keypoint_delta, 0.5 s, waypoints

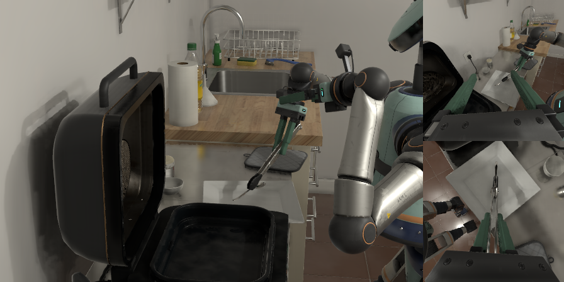R 196 626 1650, -29 91 -30, -72 0 69, 16. L 202 383 1334, -49 36 80, 87 8 49, 80. Camera 760, 0 34 94, 100 0 0

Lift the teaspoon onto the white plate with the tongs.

R502531503508500492493500508 L500500500500500499500500499
